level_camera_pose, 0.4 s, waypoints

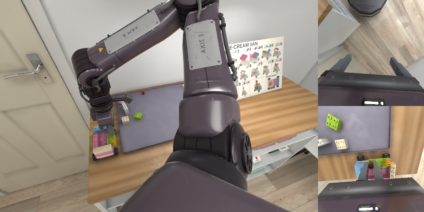R -186 460 356, 0 100 0, 30 0 -96, 14. L -440 406 40, 0 100 0, -46 0 -89, 110. Base. Head -63 43. Camera 545, 0 69 73, 100 0 0
R454615339500600500530500404014 L390601260500600500454500411110 B500500500 E500500

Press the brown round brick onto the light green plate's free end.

R454616339500600500530500404000 L390601260500600500455500411110
